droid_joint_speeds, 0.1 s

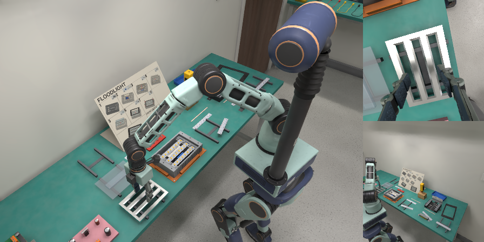R joints -56 50 15 84 -16 49 -24, 263 522 64, 0 0 -100, -98 -18 0, 61. Torso joints 369. Base. Camera -361 816 1112, 56 -46 -69, -64 -77 -1

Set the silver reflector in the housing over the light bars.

[-0.02, 0.11, -0.03, 0.01, -0.03, -0.12, 0.02, 0.56, 0.000, 0.000, 0.000, 0.00]
